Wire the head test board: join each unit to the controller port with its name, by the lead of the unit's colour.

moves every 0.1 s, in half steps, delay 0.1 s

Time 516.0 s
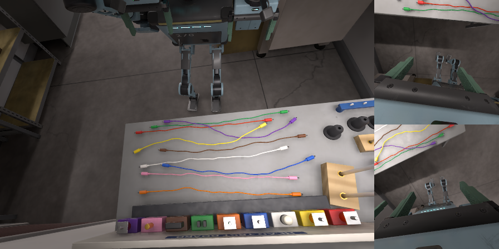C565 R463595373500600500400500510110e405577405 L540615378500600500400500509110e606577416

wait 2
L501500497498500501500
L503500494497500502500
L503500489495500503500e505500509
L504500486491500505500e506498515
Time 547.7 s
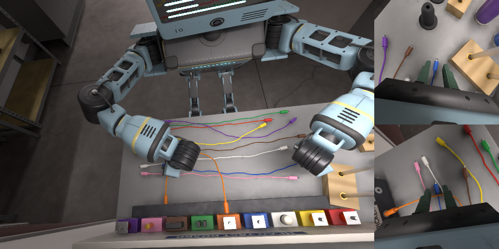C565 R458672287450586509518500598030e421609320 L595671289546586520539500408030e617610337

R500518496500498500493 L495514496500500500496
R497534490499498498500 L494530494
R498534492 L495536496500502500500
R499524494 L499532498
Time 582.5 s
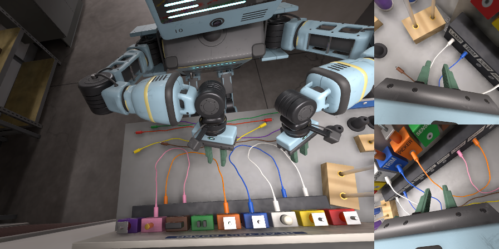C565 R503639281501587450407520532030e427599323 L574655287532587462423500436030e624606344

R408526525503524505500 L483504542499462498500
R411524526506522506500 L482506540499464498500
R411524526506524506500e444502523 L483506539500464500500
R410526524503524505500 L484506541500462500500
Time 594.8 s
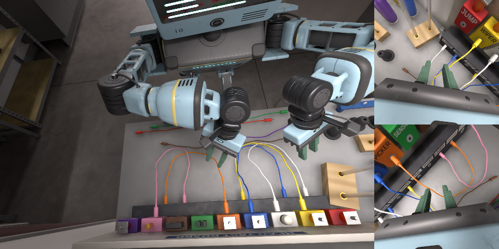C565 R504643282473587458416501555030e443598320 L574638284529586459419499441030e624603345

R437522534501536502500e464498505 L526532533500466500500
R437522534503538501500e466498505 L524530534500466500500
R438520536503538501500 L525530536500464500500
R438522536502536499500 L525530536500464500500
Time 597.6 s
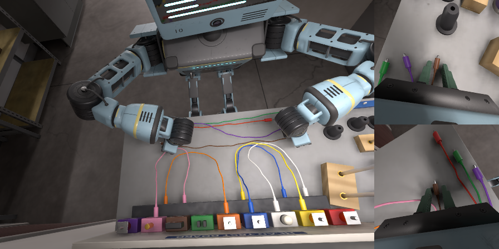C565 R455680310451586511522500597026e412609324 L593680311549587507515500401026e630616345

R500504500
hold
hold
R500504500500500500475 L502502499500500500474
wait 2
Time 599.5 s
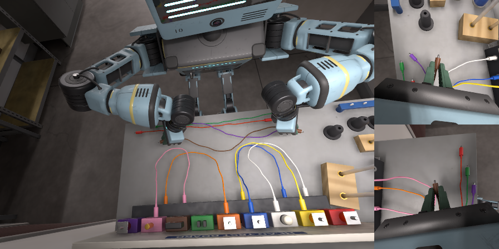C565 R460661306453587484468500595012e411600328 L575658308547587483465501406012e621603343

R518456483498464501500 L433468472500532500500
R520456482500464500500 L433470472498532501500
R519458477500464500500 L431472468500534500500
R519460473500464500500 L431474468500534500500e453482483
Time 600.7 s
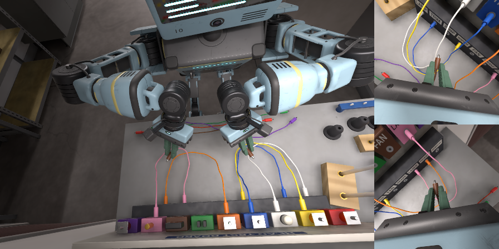C565 R471641286478586454410500544012e409597331 L532647288524587457413501451012e593599330

R512500452500464500500e490536487 L446538457501532502500
R512502452498464501500e490532490 L453546458501532502500
R512502452497464499500 L463554459498534501500
R513500451499464498500 L468560461498532501500
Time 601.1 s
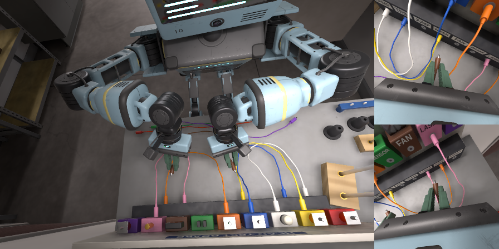C565 R474641274493586450401500515012e407604329 L519656277512587453403501477012e586607325

R511502447500472500500 L475558461501526502500
R510504446498480501500 L480548461501518502500
R509506444500488500500 L484540461500510500500
R508506445 L487534461
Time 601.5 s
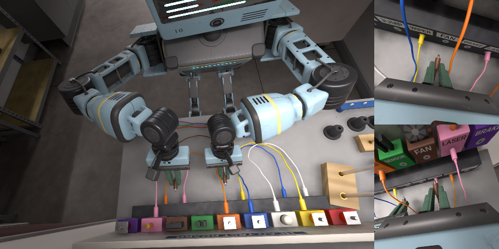C565 R476642262502586449400500496012e409607326 L514668269503587451400500494012e583614322

R505506453 L492524470
R504506467 L495514480
R502502480 L499504487
R501500490 L499500491
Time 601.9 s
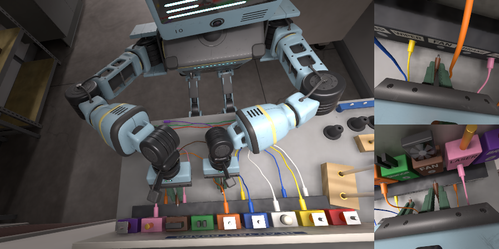C565 R477643254503587450400500495012e413608324 L512672263503587451400500495012e581617321

R500500496 L500500496
R501500497498500501500
R500500500
hold
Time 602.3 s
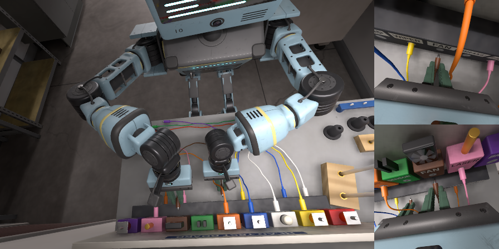C565 R477643252503586450400500495012e414609323 L512672262503587451400500495012e580618321

R500500500 L499500498
R500500493 L499498491
R504500486 L501498486
R503500485 L500500484
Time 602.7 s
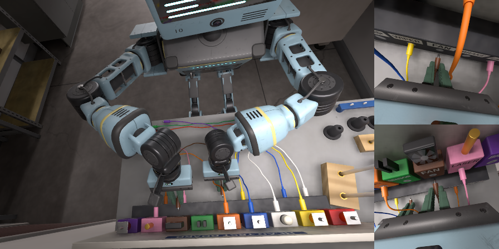C565 R477643251503586449400500495012e415609323 L512672261503587451400501495012e579618321

R502500487 L500500484
R501500486 L501500486
R501500481 L502500483
R501502474 L502502471
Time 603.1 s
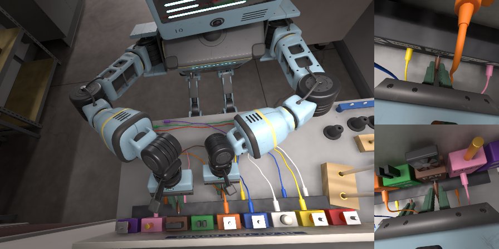C565 R478643249503586449400500495012e416609322 L512672258503587451400501495012e578618321

R501502469 L501502465
R500502477 L501502474
L501502474497502502500
R500502479 L499502475
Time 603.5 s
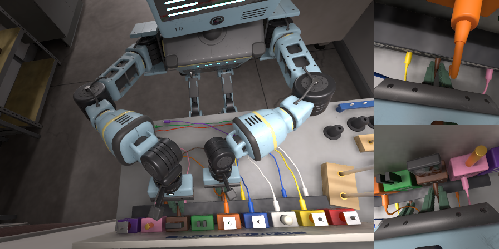C565 R478643247502587451400500495012e419610321 L512672256504588453400501494012e576619321

hold
L500502477
R499500491 L500502488
R499500503 L500500500
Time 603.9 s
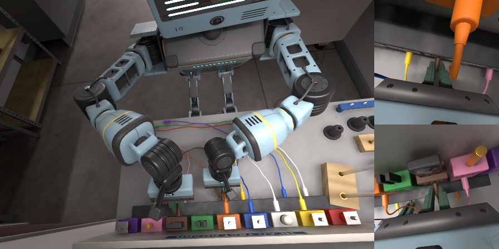C565 R478643247502587451400500495012e419609321 L512672256504588453400501494012e576619321

R499500505 L499500503
hold
hold
hold
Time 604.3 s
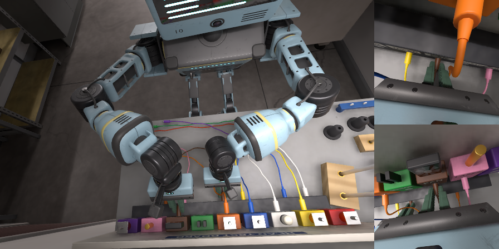C565 R478643247503586449400500495012e417609321 L512672256503587451400500495012e578619321

hold
L498500504
hold
hold
L500498500500500500500
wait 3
R499498503502500499515 L499500503500500500515
hold
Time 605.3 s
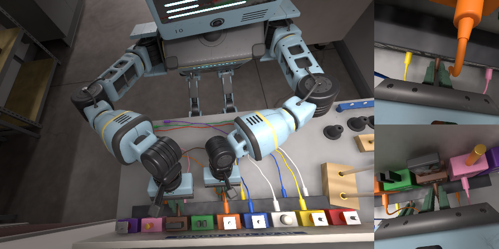C565 R478643247503586449400501495017e417609321 L512672256503587451400500495012e578619321

hold
hold
L501500497
hold
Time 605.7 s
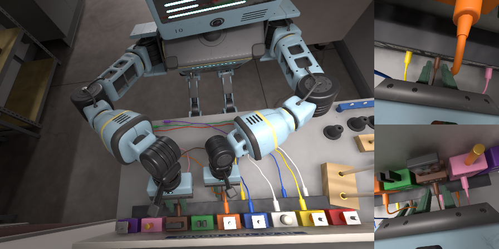C565 R478643247503586450400501495027e417609322 L512672257503587451400500495027e578619321

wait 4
L502500499
hold
hold
hold
R498492517500500500503 L499486522500500500503
R498480533 L498470545
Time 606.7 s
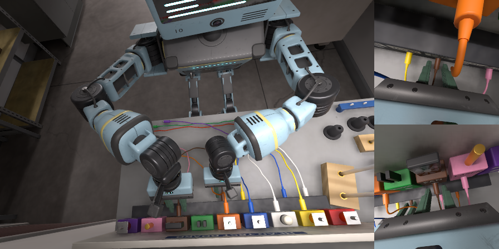C565 R478643247503586450400501495027e417609321 L513672257503587451400500495027e578619321

R496472549 L506454554500496500500
R494472554500502500500 L515446551500490500500
R491478556500512500500 L526444541500478500500
R488484555500522500500 L533446529500468500500
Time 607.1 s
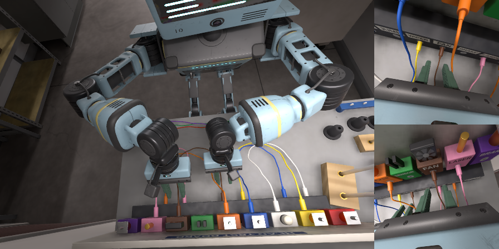C565 R476637259502586449400501498030e411606325 L515660269506587451401500487030e584610323

R486490556503528501500 L536446523502462499500
R486494556503528501500 L538444522500462500500
R486500556500528500500 L540448526499462498500
R484506557500530500500e493486511 L545454530499462498500
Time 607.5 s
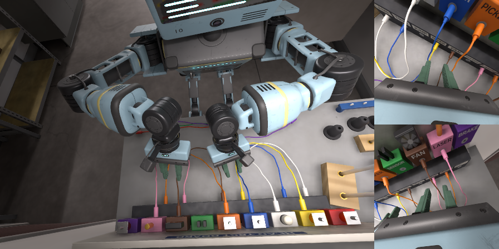C565 R474635270492586450401500516030e409603327 L522650273518587454407500463030e584605325

R483512556502530499500e493486511 L549464534500462500500
R485516555502530499500e493490508 L554476538500462500500
R485520555503530501500e499492505 L558492541501462497500
R485524555501530502500 L557504543501464497500
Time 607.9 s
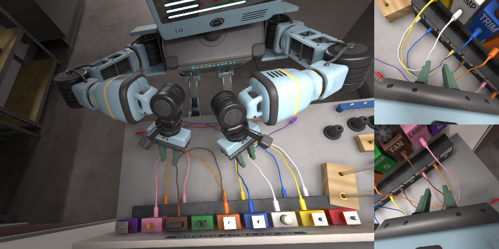C565 R470638284480586453409501541030e408600330 L535643282532587462424500436030e590599329

R485524555500530500500 L557512543500462500500
R485524555502530499500 L555516544500462500500e534498511
R485524555503530501500 L555518544502462499500e534500511
R485524555501530502500 L553518544500464500500e535500512
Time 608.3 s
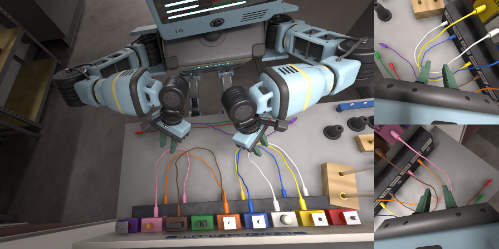C565 R467644296470586459420500560030e408599330 L547646292541587473445500417030e597599331

R485524555500530500500 L555518544499464498500e534496515
R485524555502528499500 L555516544499462498500e532482523
R485524555502528499500 L554516545500462500500e532484523
R486524556500530500500 L552518546500462500500e537496520
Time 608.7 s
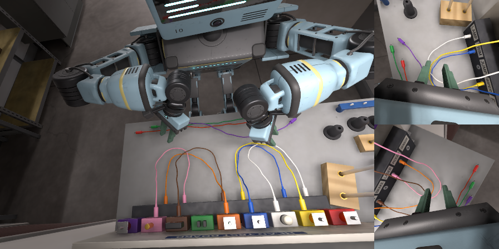C565 R463649308462586467435501576030e408599330 L559650302547587485470500405030e605596336

R488524555500530500500 L553518544502462499500
R488524555502530499500 L553518544502462499500
R486524556503530501500 L552518546500464500500
R486524556503530501500 L552516546500464500500
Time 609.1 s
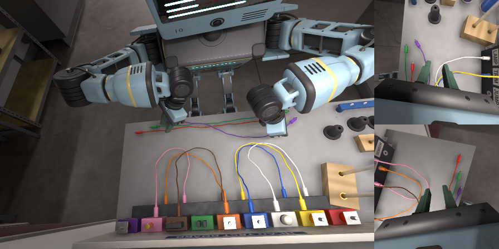C565 R461653318457586475451501587030e409599330 L569654310550587498495500400030e612598339

R487524554500530500500e504496500 L551516545500462500500
R489528553500530500500e504494500 L551518545500462500500
R489534550500530500500 L548522544499464498500
R491538544502530499500 L547526542502464499500
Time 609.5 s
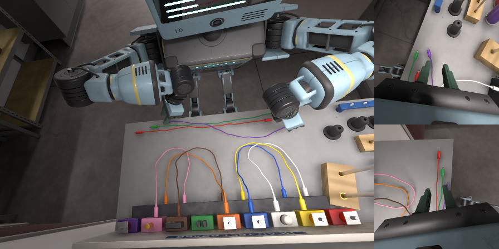C565 R458660331451586486474501597030e410599329 L581659321548587513526500403030e624602346

R493544532502530499500 L540536537502462499500e536516526
R496548516500530500500 L531546530500462500500e527520519
R498540508500524500500 L515546519499466498500
R499524503500518500500 L502542508500470500500
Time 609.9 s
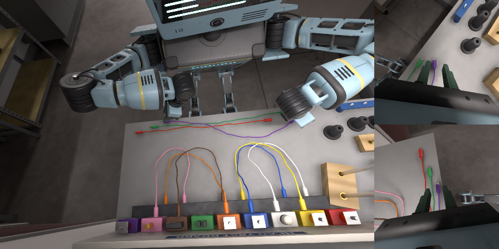C565 R457669336450586496493501600030e411602327 L588666328543587525549500413030e630605350

R500514500500510500500 L497530502500480500500
R500510500 L500516500
hold
hold
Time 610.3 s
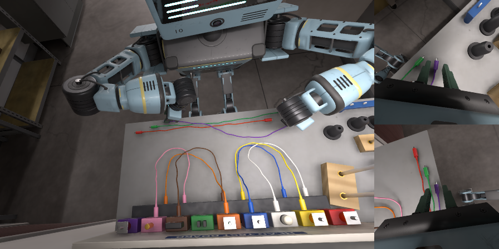C565 R457672336449586499499501600030e411605326 L588672328540587530559500419030e631609349

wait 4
R501500497
hold
R500500500
hold
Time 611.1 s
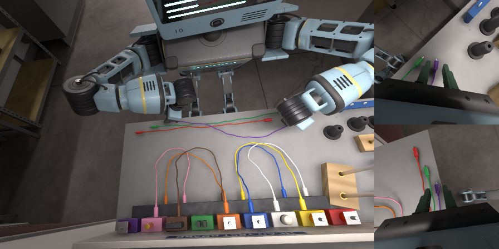C565 R457672336449586499499501600030e411605326 L588672328540587530559500419030e631609349

R500502500500500500490 L500502500500500500496
R499514498502504499500 L499516498
R496526498502506499500 L500530496500498500500
R496532498 L500534496
R500530500500502500500e502514492 L502530499
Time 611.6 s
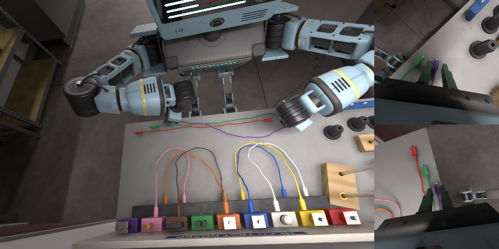C565 R456676335450587501501500600020e411608325 L588676327540587530559500419026e631611348

R501526502e503508494 L501524502
R500520500 L501520502
R500510500
L499504498
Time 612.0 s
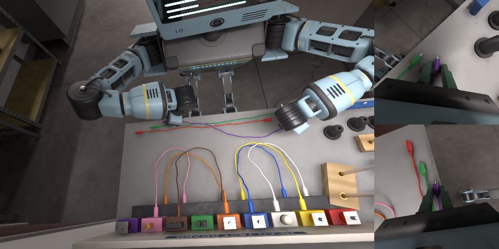C565 R457680335450586501502500600020e412609324 L588681328540587530559500419026e631613347

hold
hold
R500508500502500499480 L499504498498500501474
hold
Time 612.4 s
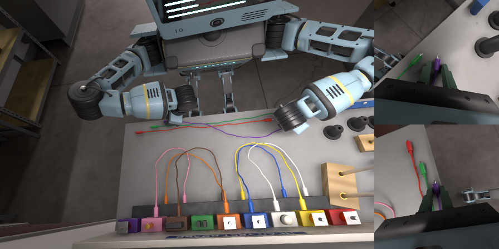C565 R457680335449586501502501600019e412609323 L588681328541586530559500420025e631613347

hold
hold
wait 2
R499506503503500498500
hold
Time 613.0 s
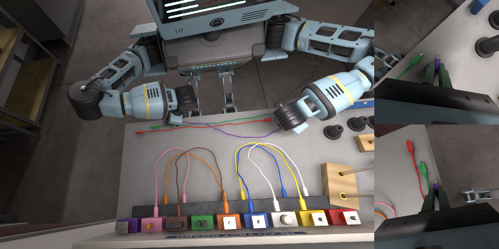C565 R457680335449586500502501600012e412609323 L588681328540587529559500419012e631613347

hold
R503488501503486501500 L498478497500516500500
R506468499502474499500 L493452492500530500500e493470504
R506450494502468499500 L483434491500538500500e482458501
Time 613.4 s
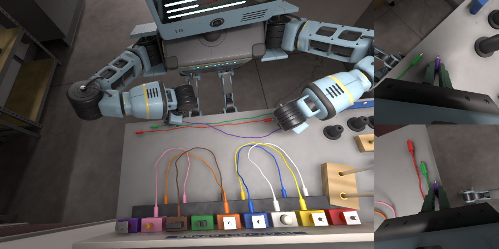C565 R457678335450586498495500600012e412607324 L587678327542587526553500415012e630610347

R504442491502468499500 L471432486500538500500e474458494
R502442480500468500500 L456440479502538499500
R498448469500470500500 L445452472502538499500
R491454459500470500500 L437462467503538501500
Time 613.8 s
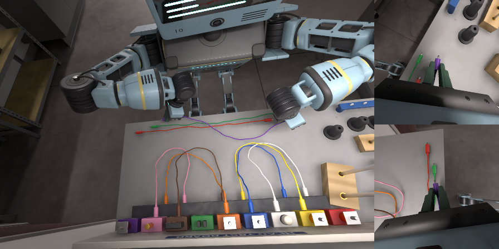C565 R458667333452587488475500597012e411602327 L581665324548587515530499405012e625604346

R488456454500468500500 L433466467501538502500
R487460452498468501500e467492526 L431470468500536500500e440472472
R487462450498468501500 L431470468500536500500
R487464450499468498500 L430470466500538500500
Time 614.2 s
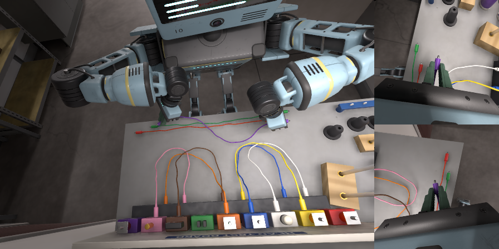C565 R455657322457587476451499587012e402600333 L565657317550586500499500400012e609597338

R486464448499468498500 L429470465499538503500
R484466447500468500500 L429472465501538502500
R486468448498468501500 L431476464500538500500
R487472445498468501500 L428480463500538500500e444488486
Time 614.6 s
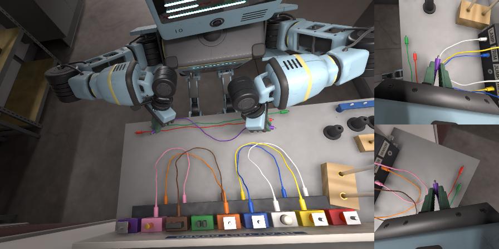C565 R452650312463587468434500575012e396602337 L552651310548587488474501403012e600595334

R486476443500468500500 L425482462500538500500
R488478442500468500500 L425486462498538501500
R488482442499468498500e481512515 L427492461498538501500
R489486440497468499500e481510515 L426496459501538502500
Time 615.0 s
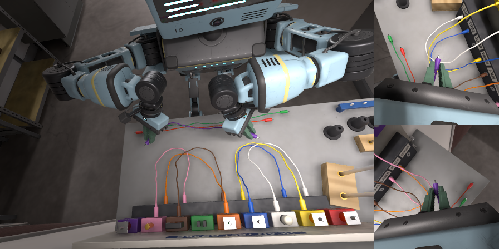C565 R450644300472587460418500557012e391605340 L536647302543587474448500415012e588594331

R488488438498468501500 L425498458501538502500
R489492440500468500500 L427502457500538500500
R491496440500468500500 L427508457500538500500
R491500440498468501500 L428512458501538502500
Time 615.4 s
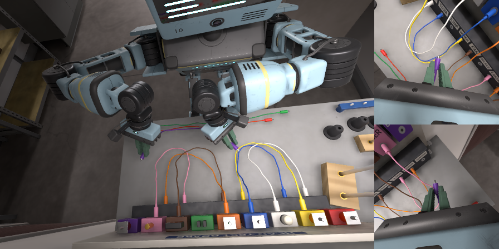C565 R447642286484587454406500534012e387609342 L518646292532587462423501436012e574597328

R490502439499468498500 L429516456501538502500
R490502439499468498500 L432522454498538501500
R490502439498468501500 L438530452498538501500
R491502440498470501500e505506493 L452542452501540502500
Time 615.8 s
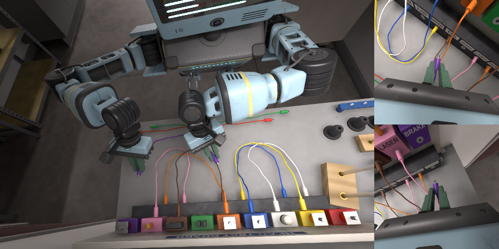C565 R445642273495587452401501510012e386612342 L503650282520587454408500460012e566602326

R494502441500474500500e507504492 L463554452501540502500e493532488
R495502443500484500500 L477562451501538502500
R495506447 L486564455500534500500
R499508450 L495558455500522500500
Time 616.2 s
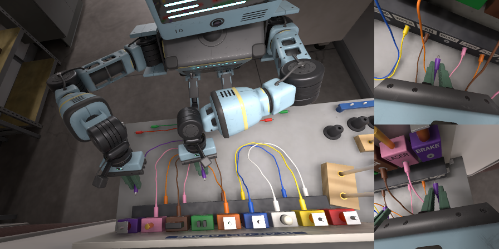C565 R443643261503587452400501495012e388613340 L496660273508587451401500484012e565608324

R501508453497500499500 L499546454
R501504465 L500532461
R500502479 L501522469
R502500487 L500510479498502501500
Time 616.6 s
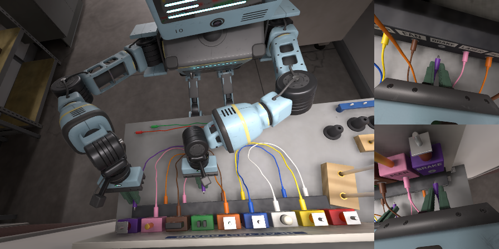C565 R443644251503587451400501495012e393614335 L495671262503587451400501494012e563616322

R500500493 L500504488
R500500496 L501502495
hold
hold
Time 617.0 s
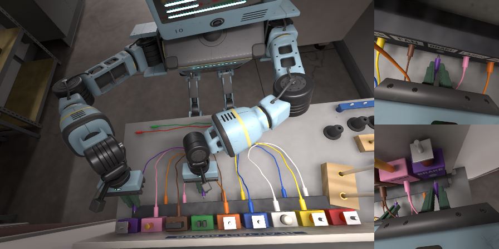C565 R443644250503587451400501495012e393614334 L495672260503587450400500495012e563617321

hold
R501494495 L500500496
R500488488 L497500490
R501490486 L498500488
R502498487 L499500487
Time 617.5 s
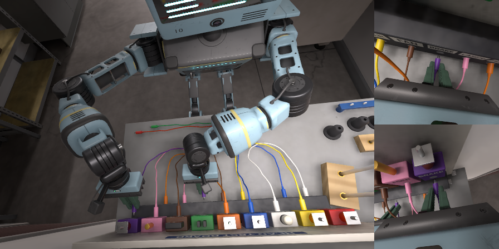C565 R443643249503587451400501495012e394614333 L495672259503587450400500495012e562618321

R501502486 L499500487
R499500482 L500500484
R500502472 L501502474
R499504466 L503504468
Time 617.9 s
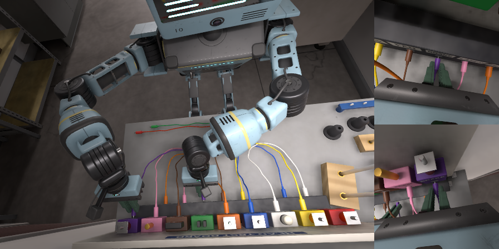C565 R443643246504587451400501494012e397613332 L495672256503587450400500495012e561619321

R498504473 L502504476
L502504476
hold
hold
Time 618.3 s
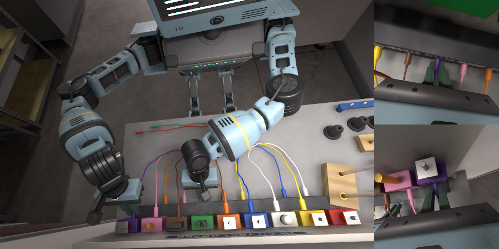C565 R444643245503588454400501495012e399613330 L495672255503588452400501494012e558620322

R498502489 L501502490
R499500503 L501500502
R500500504 L500498504
hold
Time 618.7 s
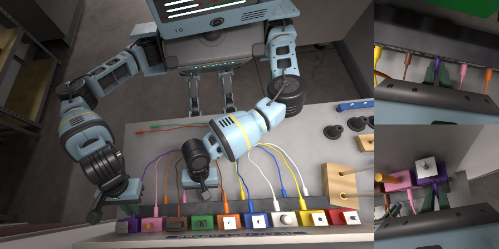C565 R444643245503588452400501495012e397613331 L495672255503587451400500495012e560619321

hold
R501500502500500500515 L501498502500498500515
hold
hold
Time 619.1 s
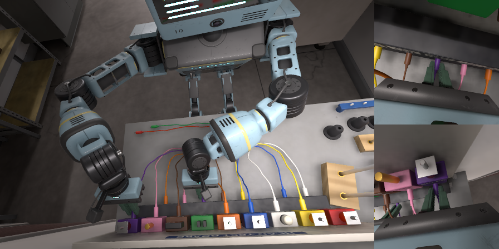C565 R444643245503587451400501495012e397614331 L495672255503587450400500494014e560619321

hold
hold
hold
R499486522e489488513 L499486522
R495472544 L499470542500500500503
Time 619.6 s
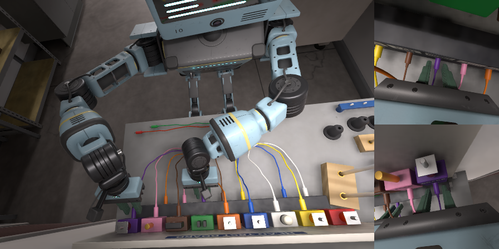C565 R444643246503587451400501495027e396613332 L495672256503587450400500494027e561618321

R494464561500504500503 L508452553500496500500
R490470568500512500500 L516442553500490500500
R488478567500522500500 L532432544500478500500
R485486566500532500500 L541428536500468500500
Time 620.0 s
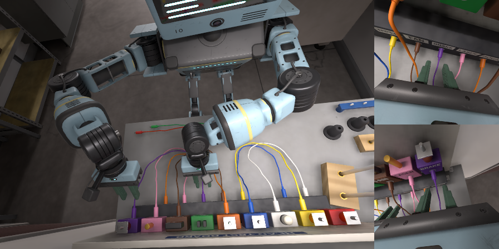C565 R442636259500587450400501501030e390610339 L497661267505587450401500489030e567608323

R484496565503536501500 L548426535502464499500
R482506566503538501500e483488523 L552432539502462499500
R482514566500538500500 L562448548499462498500
R481520564500538500500 L569470555499462498500
